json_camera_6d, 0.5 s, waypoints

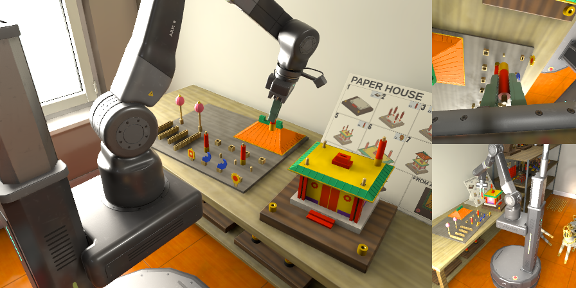R 163 -80 963, -19 79 58, -41 48 -78, 15. Base. Camera 651, -2 -86 -52
{"arm": {"position": [0.163, -0.080, 0.963], "rotation": [0.894, 0.383, -0.232, -0.407, 0.479, -0.778], "gripper": 0.015}, "base": [0.000, 0.000, 0.000]}

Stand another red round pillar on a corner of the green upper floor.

{"arm": {"position": [0.265, -0.073, 0.902], "rotation": [0.895, 0.381, -0.234, -0.407, 0.477, -0.779], "gripper": 0.011}, "base": [0.000, 0.000, 0.000]}
